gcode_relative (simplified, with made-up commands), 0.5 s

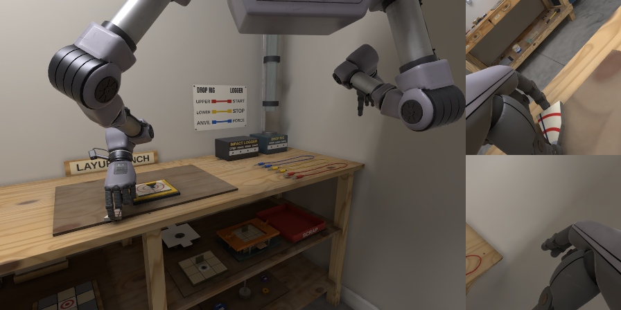R 329 -401 293, 20 -20 -96, 64 -71 28, 96, tips 15 -12 123, 26 105 124, 5 106 125, -16 106 122, -40 102 103. L 84 455 25, -2 0 -100, 98 21 -2, 31, tips 15 -13 125, 23 -76 126, 5 -43 74, -11 -40 66, -27 -37 59. Base. Camera -588 186 338, 97 -8 -23, -9 -100 0

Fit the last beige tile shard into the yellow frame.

T2 G91 G1 X-0.1 Y0.0 Z9.0 A0.0 B0.0 C0.0 S15.0
T2 M100 (thumb) 1.0 -10.7 -2.1
T2 M100 (index) -0.3 8.7 -2.4
T2 M100 (middle) 0.0 0.0 -4.1
T2 M100 (ring) 0.0 -0.1 -4.9
T2 M100 (little) 0.4 0.3 -2.6
